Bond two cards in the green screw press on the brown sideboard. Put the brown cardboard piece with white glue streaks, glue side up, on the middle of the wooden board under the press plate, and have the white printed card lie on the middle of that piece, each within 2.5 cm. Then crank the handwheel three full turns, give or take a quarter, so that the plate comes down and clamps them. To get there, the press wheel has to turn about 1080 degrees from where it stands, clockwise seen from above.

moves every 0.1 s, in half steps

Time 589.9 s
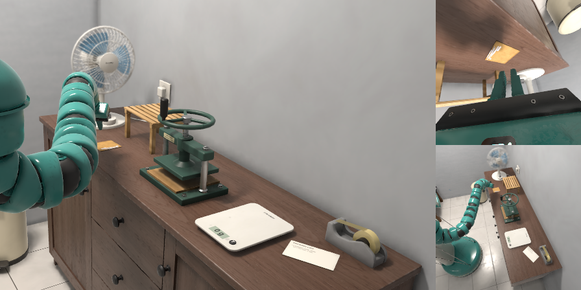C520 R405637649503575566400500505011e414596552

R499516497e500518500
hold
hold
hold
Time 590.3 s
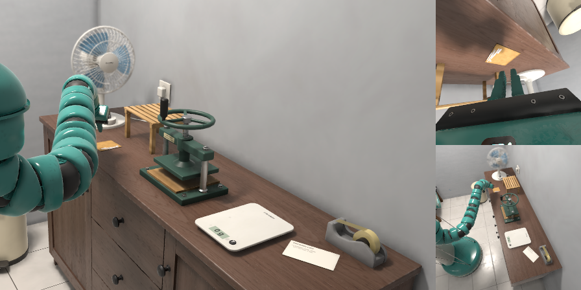C520 R405639649503575566400500505011e414598552

R501514509
R501530520
R501546530
R500550537
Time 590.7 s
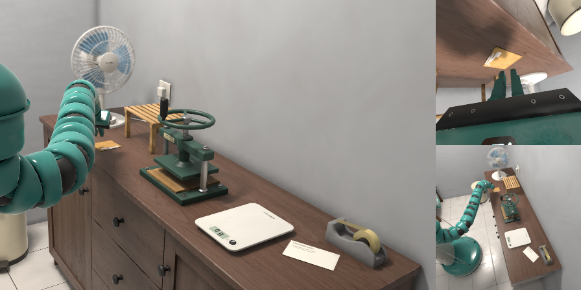C520 R406647654503575566400500505011e413598556

R500554532
R499546528500502500500
R501534520
R500528511
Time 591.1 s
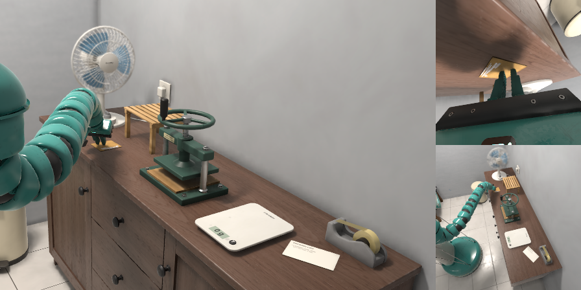C520 R406656659503576565400500505011e409599562

R501516498
R501506487
R503506476
R504506465
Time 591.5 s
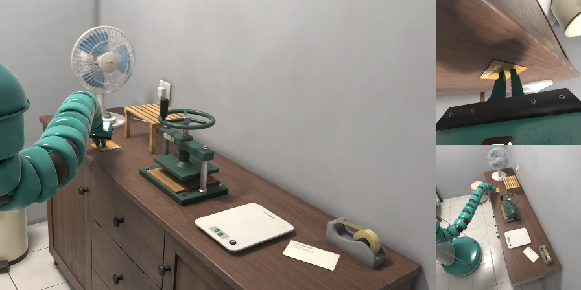C520 R406656657504575566400500505011e410600560

R506508453497500501500
R508510447496500500500
R508508447
R507508451
